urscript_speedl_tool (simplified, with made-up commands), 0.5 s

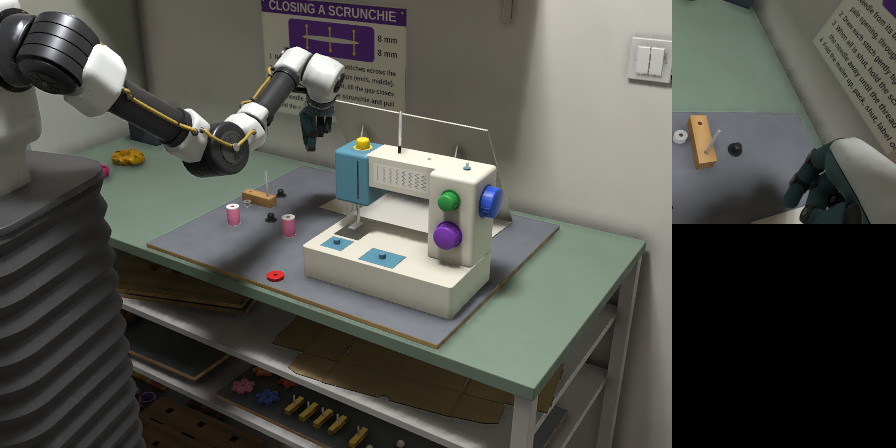R -76 584 1657, -6 100 0, -17 -1 99, 8, tips 17 30 106, 18 64 108, 7 43 74, -10 40 66, -22 39 59. Base. Camera 1570, -1 42 91, 100 2 0

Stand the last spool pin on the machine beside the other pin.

speedl(in_tool([0.141, 0.145, 0.109, -0.09, -0.08, 0.11]), a=5)
rq_move(233)
set_thumb([0.000, 0.000, 0.000])
set_index([0.000, 0.000, 0.000])
set_middle([0.000, 0.000, 0.000])
set_ring([0.000, 0.000, 0.000])
set_little([0.000, 0.000, 0.000])
set_base([0.000, 0.000, 0.000])
